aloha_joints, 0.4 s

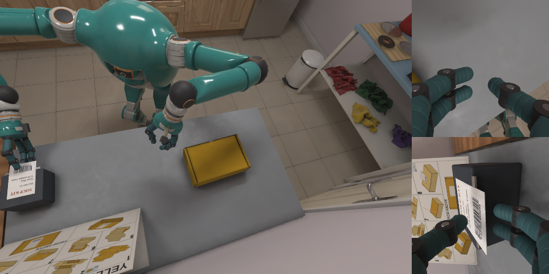R joints 112 89 -89 121 -154 28 78, 638 -181 79, 81 42 -41, -37 -19 -91, 28, tips 0 -23 146, 12 22 146, -12 22 147. L joints 146 99 -92 117 -66 77 -43, 479 253 163, 27 -26 -93, -7 -97 25, 16, tips 0 17 145, 12 -16 147, -12 -16 147. Torso joints 348. Base. Camera 718 371 798, -43 6 -90, -19 97 15
[2.552, 1.735, -1.610, 2.042, -1.151, 1.351, -0.757, 0.13, 0.000, 0.017, 0.145, 0.012, -0.016, 0.147, -0.012, -0.016, 0.147, 1.963, 1.548, -1.557, 2.109, -2.685, 0.492, 1.365, 0.22, 0.000, -0.023, 0.146, 0.012, 0.022, 0.146, -0.012, 0.022, 0.147, 0.348, 0.000, 0.000, 0.000]

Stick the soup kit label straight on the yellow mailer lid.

[2.552, 1.735, -1.611, 2.042, -1.151, 1.351, -0.757, 0.13, 0.000, 0.017, 0.145, 0.012, -0.016, 0.147, -0.012, -0.016, 0.147, 1.963, 1.548, -1.557, 2.110, -2.686, 0.492, 1.365, 0.12, 0.000, -0.015, 0.146, 0.012, 0.017, 0.146, -0.012, 0.015, 0.147, 0.348, 0.000, 0.000, 0.000]
